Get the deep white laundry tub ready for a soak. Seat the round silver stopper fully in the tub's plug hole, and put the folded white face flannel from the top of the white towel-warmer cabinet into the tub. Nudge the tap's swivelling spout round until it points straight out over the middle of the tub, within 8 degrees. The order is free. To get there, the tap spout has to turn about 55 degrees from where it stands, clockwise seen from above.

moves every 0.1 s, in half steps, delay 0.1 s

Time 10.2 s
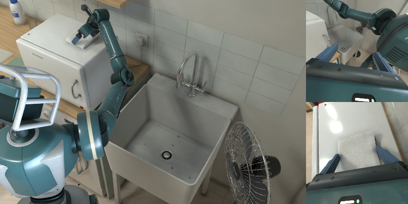C547 R418724575443574536553500585110e473728499 L368726472594532494492505400110e289768439

hold
hold
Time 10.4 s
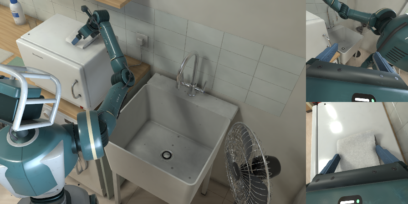C547 R418724575443574536553500585110e474728499 L368726472594532494492505400110e289768439

R501506502
R501506502500500500490
R501508502500500500490
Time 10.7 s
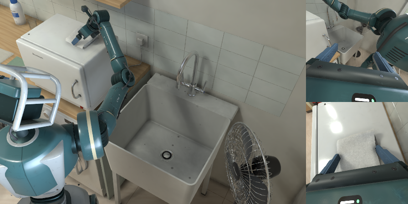C547 R418724575442574536553500585107e474728499 L368726472594532494492505400110e289768439

R501508502499500498490
R501508502501500497490
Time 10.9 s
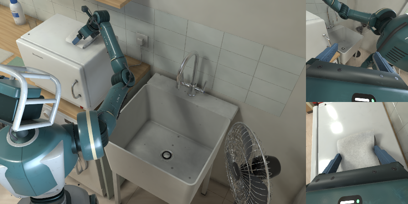C547 R418724574442573536553501585098e474728499 L368726472594532494492505400110e289768439

R501508502501500497490
R502508504499500498490
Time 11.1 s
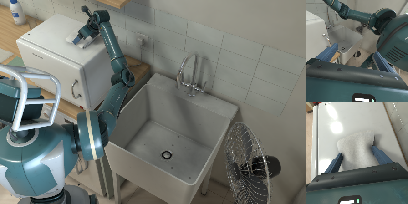C547 R418724574442573536553500585088e474728499 L368726472594532494492505400110e289768439

R502508504499500498490
R502508504501500497490
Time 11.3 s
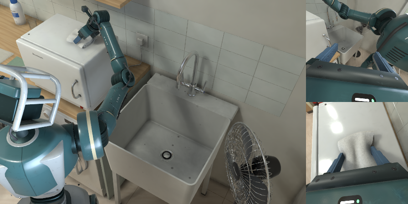C547 R418724574442573535553501585078e474728499 L368726472594532494492505400110e289768439

R502508504501500497490
R502508504501500497490
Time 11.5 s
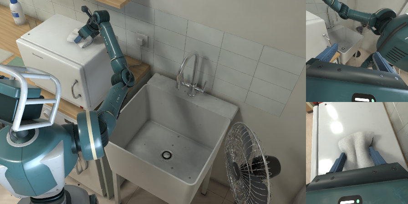C547 R418724574442573536553500585069e474728499 L368726472594532494492505400110e289768439

R502508504499500498490
R502508504499500498490
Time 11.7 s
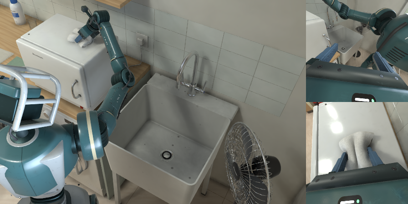C547 R418724574442573535552500585059e474728499 L368726472594532494492505400110e289768439

R502508504499500498490
R502508504501500497490
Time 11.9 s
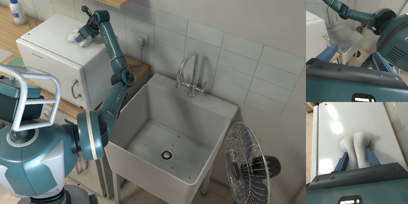C547 R418724575442573535552501585050e473728499 L368726472594532494492505400110e289768439

R503504503501502497490
R503484503499502498490
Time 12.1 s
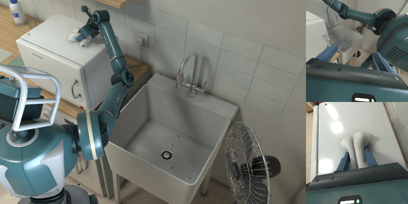C547 R418724575442573535552500585041e473728499 L368726472594532494492505400110e289768439

R504458500499500498490
R508438494501500497490
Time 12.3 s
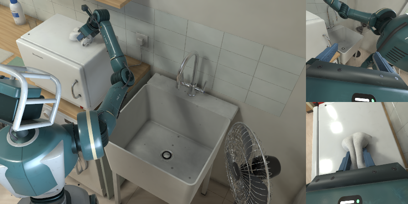C547 R418722575442574535553501585033e473727499 L368726472594532494492504400110e289768439

R517432488502500499490
R524442485500500500490
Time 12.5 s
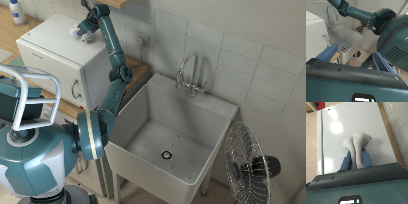C547 R420713574443574536553499585028e472720500 L368726472594532494492505400110e289768439

R525456487500500500490
R516476491500500500490
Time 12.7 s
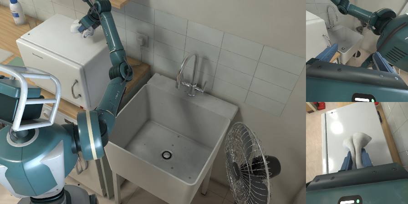C547 R423709572443574536553500585026e473717499 L368726472594532494492505400110e289768439

R505492496500500500490
R500500500498500501490
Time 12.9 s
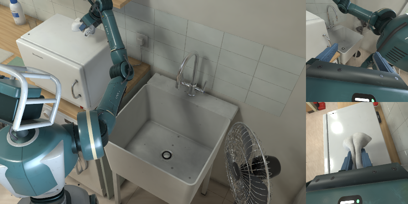C547 R423708571443574536553499585025e473717499 L368726472594532494492505400110e289768439

hold
hold
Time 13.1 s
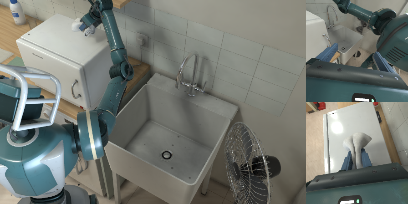C547 R423708572443574535553500585025e473717499 L368726472594532494492505400110e289768439

R517500479500502500500e520520496
R539502459500504500500
